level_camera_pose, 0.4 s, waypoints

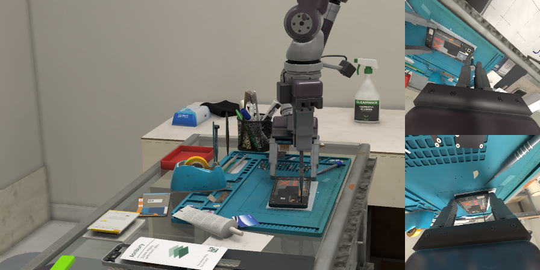R 177 461 1357, -12 80 -59, 98 0 -19, 74. L 175 350 1210, 0 100 0, 10 0 -99, 14. Base. Camera 486, -1 26 96, 100 3 0
R544615589488580441598500481074 L544587552500600500510500401014 B500500500

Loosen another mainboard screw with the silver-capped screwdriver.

R544615589488580441598500479069 L544588552500600500585501448001
